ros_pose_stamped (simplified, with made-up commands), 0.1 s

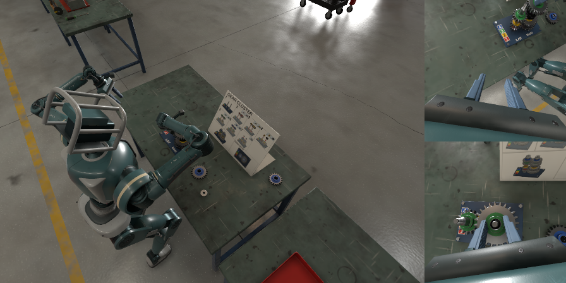R 473 30 149, 51 4 -86, 8 -100 0, 34. L 340 410 239, 30 -39 -87, -78 -62 1, 43. Base. Camera -49 -707 1213, 44 42 -80, 68 -73 -1
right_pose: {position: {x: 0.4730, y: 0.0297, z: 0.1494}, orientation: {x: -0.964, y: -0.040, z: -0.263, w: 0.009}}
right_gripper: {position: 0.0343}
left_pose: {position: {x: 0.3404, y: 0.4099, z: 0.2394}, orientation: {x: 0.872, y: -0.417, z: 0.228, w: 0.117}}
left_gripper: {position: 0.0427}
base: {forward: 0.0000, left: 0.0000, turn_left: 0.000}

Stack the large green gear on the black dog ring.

right_pose: {position: {x: 0.4722, y: 0.0290, z: 0.1334}, orientation: {x: -0.964, y: -0.040, z: -0.264, w: 0.009}}
right_gripper: {position: 0.0000}
left_pose: {position: {x: 0.3400, y: 0.4098, z: 0.2397}, orientation: {x: 0.872, y: -0.417, z: 0.228, w: 0.117}}
base: {forward: 0.0000, left: 0.0002, turn_left: 0.000}
